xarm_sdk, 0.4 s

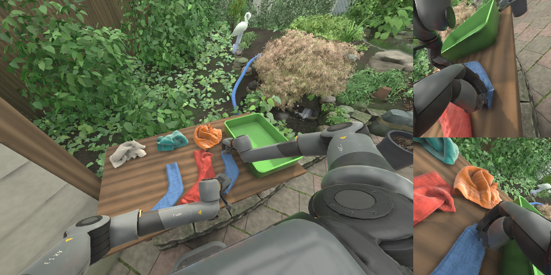R 573 -313 16, 0 0 -100, 100 0 0, 0, tips 18 44 120, 24 58 123, 6 59 123, -14 59 121. L 362 -196 16, 1 0 -100, -57 82 0, 0, tips 18 -44 119, 25 -58 123, 6 -59 122, -14 -59 121. Base. Camera 125 -26 707, 64 -23 -73, -33 -94 0
right.set_servo_cartesian([573.3, -312.5, 16.3, -179.9, 0.0, 89.8])
right.set_gripper_position(0)
right.move_thumb(17.6, 43.5, 119.5)
right.move_index(24.5, 57.6, 123.0)
right.move_middle(5.6, 59.3, 122.8)
right.move_ring(-13.6, 58.7, 121.3)
left.set_servo_cartesian([362.4, -196.4, 16.1, -179.9, 0.4, -145.0])
left.set_gripper_position(0)
left.move_thumb(17.8, -43.6, 119.4)
left.move_index(24.6, -58.2, 122.7)
left.move_middle(5.6, -58.8, 122.4)
left.move_ring(-13.6, -58.9, 121.2)
base.move(0.0, 0.0, 0.0)

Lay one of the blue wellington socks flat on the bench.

right.set_servo_cartesian([571.3, -312.4, 15.3, -179.8, 0.0, 89.8])
right.move_thumb(18.6, 51.2, 117.6)
right.move_index(23.5, 50.7, 121.2)
right.move_middle(5.6, 55.8, 122.9)
right.move_ring(-13.4, 54.3, 121.3)
left.set_servo_cartesian([363.0, -197.3, 15.9, -179.9, 0.4, -145.0])
left.move_thumb(18.8, -49.5, 117.6)
left.move_index(23.5, -51.0, 121.1)
left.move_middle(5.6, -55.9, 122.4)
left.move_ring(-13.4, -54.8, 121.2)
